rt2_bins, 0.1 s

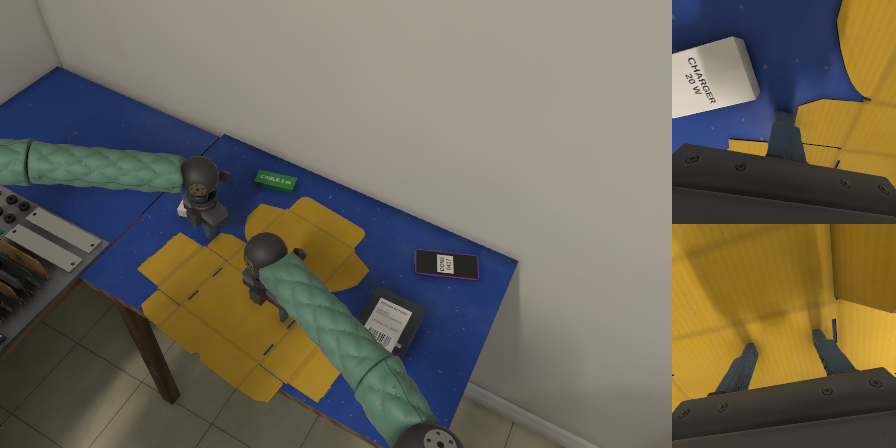R 733 -2 15, 0 0 -100, -3 -100 0, 70. L 811 252 12, 0 0 -100, -10 -100 0, 0. Base. Camera 247 -460 1154, 53 33 -78, 57 -82 5

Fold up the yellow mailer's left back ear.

0 128 128 128 128 128 128 93 128 124 128 128 126 129 255 128 128 128
